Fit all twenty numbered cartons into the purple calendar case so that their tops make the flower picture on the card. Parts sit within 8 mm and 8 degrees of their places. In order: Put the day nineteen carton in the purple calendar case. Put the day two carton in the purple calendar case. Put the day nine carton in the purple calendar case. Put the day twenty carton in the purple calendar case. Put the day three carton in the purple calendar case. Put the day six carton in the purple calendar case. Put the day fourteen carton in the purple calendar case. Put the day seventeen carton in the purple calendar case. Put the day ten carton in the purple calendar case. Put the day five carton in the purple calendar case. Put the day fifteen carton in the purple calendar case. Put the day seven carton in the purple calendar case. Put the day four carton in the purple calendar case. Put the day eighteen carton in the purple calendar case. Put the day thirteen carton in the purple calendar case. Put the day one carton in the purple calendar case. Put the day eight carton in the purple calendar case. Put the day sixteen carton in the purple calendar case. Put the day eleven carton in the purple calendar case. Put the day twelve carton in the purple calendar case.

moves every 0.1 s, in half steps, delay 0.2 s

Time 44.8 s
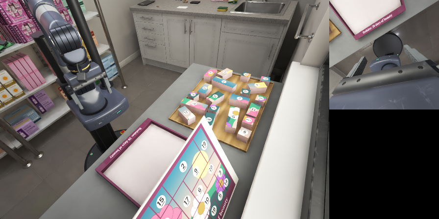C544 R424603377500600501427500432110e375528443

hold
R500494500
R500480500e500482500
R498464500e500464500
R498452500e500456500
R498452500e500460500
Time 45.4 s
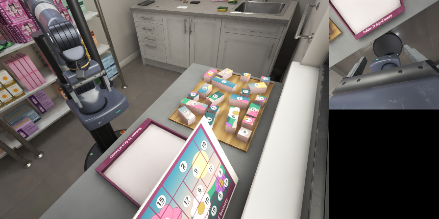C544 R424599377500600501427500432110e374524443

R500454500e500460500
R500460500e500460500
R500462498e500460498
R498470498e502460498
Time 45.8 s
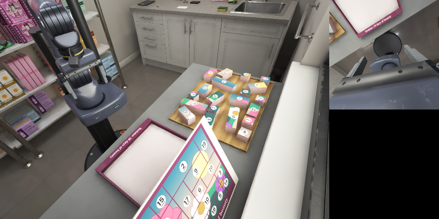C544 R424589377500600501427500432110e374515444

Re502474498
hold
hold
R500498500
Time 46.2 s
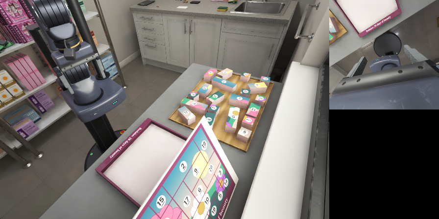C544 R423585377500600501427500432110e375510443

hold
B500501501
B500508506
B501521515
B502535525
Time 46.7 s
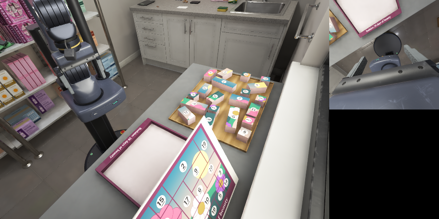C544 R425585378500600501427500432110e376510444

B502547533
B502555539
B501558542
B501557541
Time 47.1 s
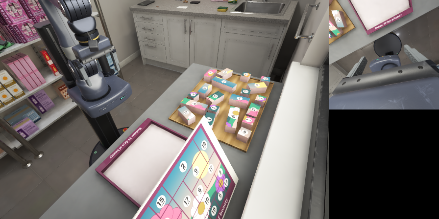C544 R442585393500600501433500426110e390510457

B502551537
B502543531
B501530521
B500515511
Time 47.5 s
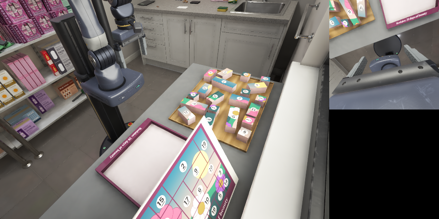C544 R466585418499600500442500419110e405510474

hold
hold
hold
hold
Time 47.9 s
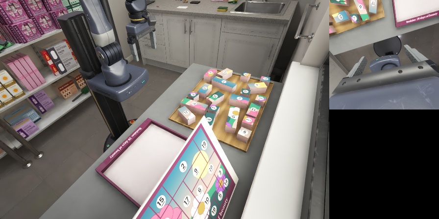C544 R470585424499600501444500417110e408510478

hold
hold
R515490505500508500460
R537482510500520500460
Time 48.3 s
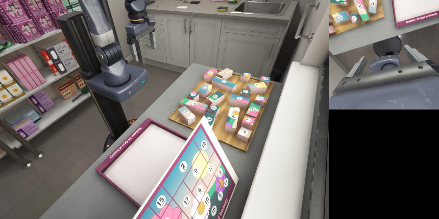C544 R470585424499600501444500417110e407510478

R567490522500538500460
R591502528500554500460
R602512532500564500461
R600522531500570498500
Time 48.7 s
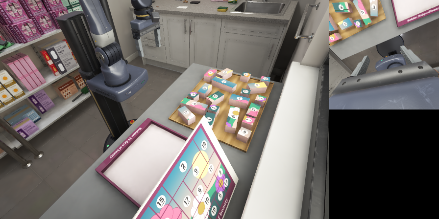C544 R481583428499600500428499431083e414509472

R596530530500572498500
R594538530500570498500
R595548528500570498500
R593560528500570498500
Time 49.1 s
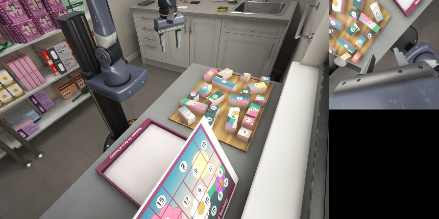C544 R506589435499600500401499483049e430511466

R587574527500564498500
R581584526500558498500
R571594522500548498500
R562604519501540496500
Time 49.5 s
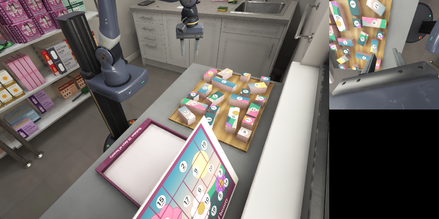C544 R525605441498600500405498531049e449517462

R550612515501532496500
R540614513500524498500
R531616509500516498500
R523610506500512498500
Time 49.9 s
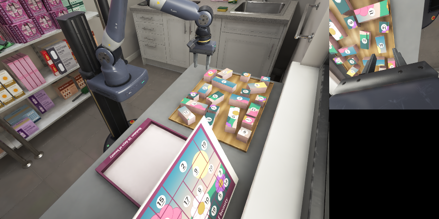C544 R536625445499600500415499552049e466527461

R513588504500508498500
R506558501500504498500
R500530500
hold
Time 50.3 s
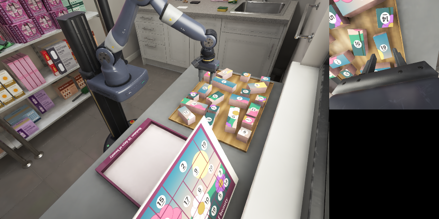C544 R541646446499600501419499559049e476536459

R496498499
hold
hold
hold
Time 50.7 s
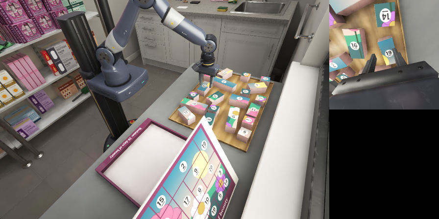C544 R541649446500600501419499559049e477536459

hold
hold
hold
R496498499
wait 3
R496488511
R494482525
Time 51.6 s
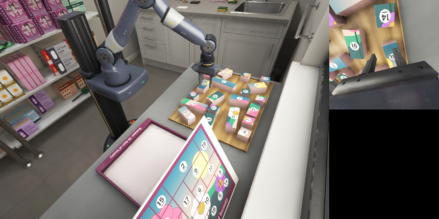C544 R540649446499600501419499559049e477536459

R494494537498498500500
R493510539
R494510525500498502500
hold
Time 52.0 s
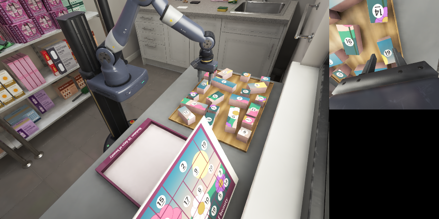C544 R539649454499600500419500558049e476535463

hold
hold
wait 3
R498510500500500498500
R498522502
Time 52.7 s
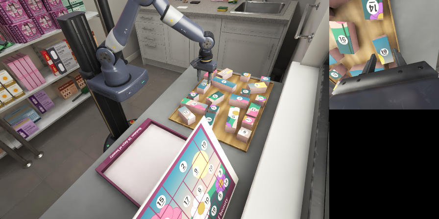C544 R539649454499600500418499558049e476535463

R498532502
R498534500
R498520500
R498506500
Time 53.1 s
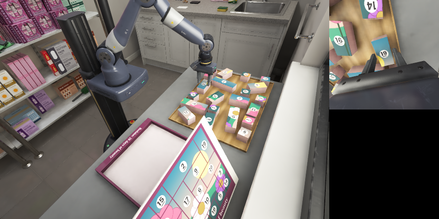C544 R540655454499600500418499558049e479538463

hold
R498498500502500498488
hold
R496498497500500500500
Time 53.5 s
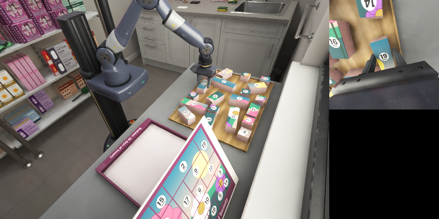C544 R540656455500600500418499558046e480538463

hold
hold
hold
R498476500500500500490
R498454500
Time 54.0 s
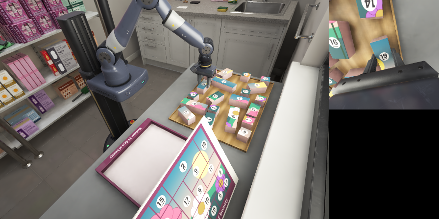C544 R540656454500600501418499558043e480538463

R496440497
R492440488500498500500
R478452462500490500500
R460468434500484500500
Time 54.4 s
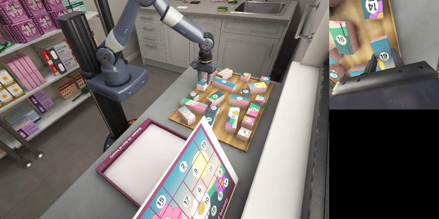C544 R539645453500600500418499557042e474533463

R448482410500478500500
R441488395500472500500
R437492390500470500500
R437496390498468500500
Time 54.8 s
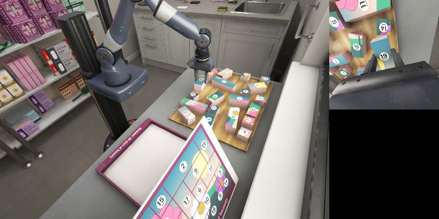C544 R529640435500600501410500543042e466528455

R438496388498466500500
R439498392498466500500
R437498390498464502500
R439498390500462502500
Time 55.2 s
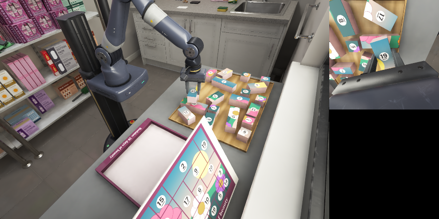C544 R516640412501600501402500519042e460527445

R439498392500462500500
R439500392498462500500
R439500392498462500500
R437500390498460500500
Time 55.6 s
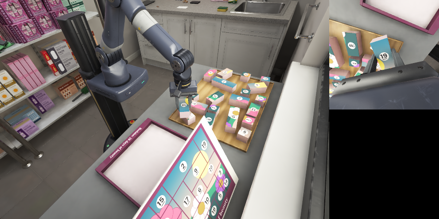C544 R503640388501600501400501491042e454529433

R437500390498462500500
R439502390498462502500
R439502390500462502500
R439502392500462500500
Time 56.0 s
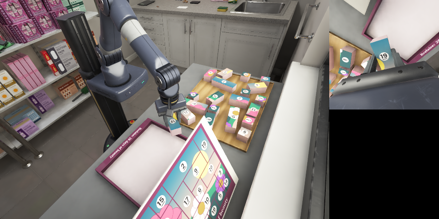C544 R491640367501600501406501466042e449534421

R439502394498464500500
R439502394498466500500
R437504390498468500500
R439506392498468500500
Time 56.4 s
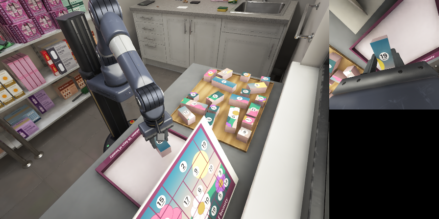C544 R478641344501600501419501441042e444543408

R443506395498470502500
R444508399498474502500
R456508424498482500500
R470506448498488500500
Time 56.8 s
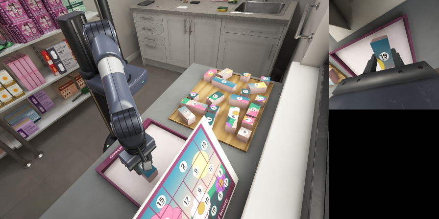C544 R465642320500600501435501424042e439560394

R488502476498494500500
R495500493
R500496502500500500500
hold
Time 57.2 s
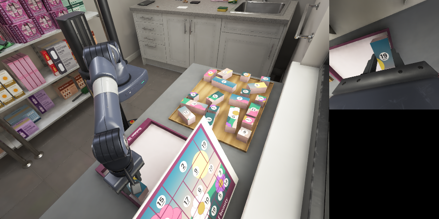C544 R459644310501600501441501419042e437569390

R500498502
hold
hold
hold
hold
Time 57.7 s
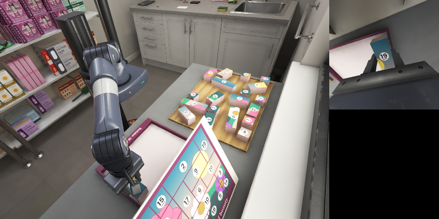C544 R459644310501600501441501419042e437569390

R499498504
R501498504
R501496504
hold
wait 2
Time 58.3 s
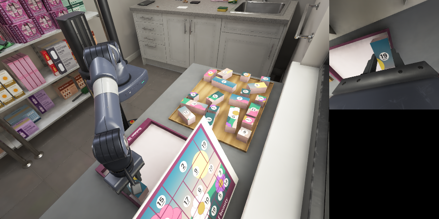C544 R460644310501600501441501419042e437569390

R499502504
R501508506500500502500
R501518504
R500526502
R498530502
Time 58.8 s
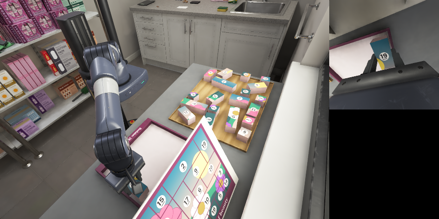C544 R460646311500600501441501419042e437569390

R500532502
R501532496
R501530492
R499518496
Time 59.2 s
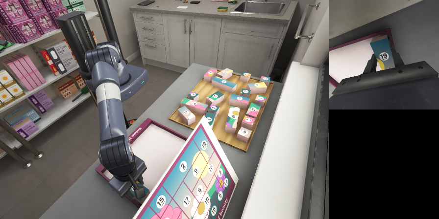C544 R460654310500600501441501419042e438573389

hold
hold
R500498502498500500510
R500500502500500500506
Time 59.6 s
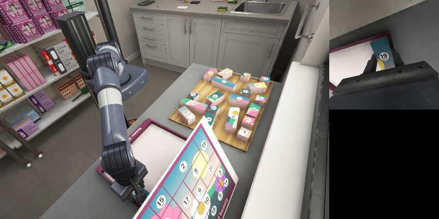C544 R460656310500600501441501419042e438576388

hold
hold
hold
R500496502
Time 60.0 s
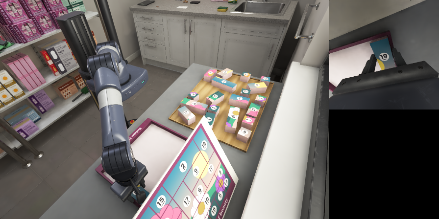C544 R460656310500600501441501419048e438576388

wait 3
R500478502
R503460507
R518458527
R537466555
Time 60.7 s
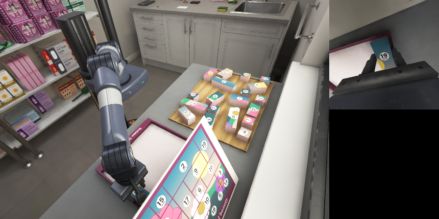C544 R460653310500600501441501419048e438573388

R557474581498502500500
R569482597
R571488605500502500500
R573492606502504500500
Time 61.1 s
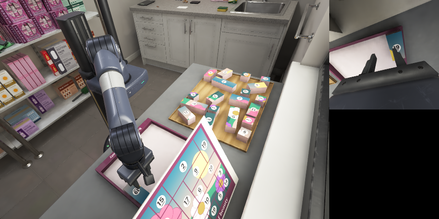C544 R470647323500600500440500420048e443556398

R573494606
R575494606500502500500
R575496606500504498500
R575498606
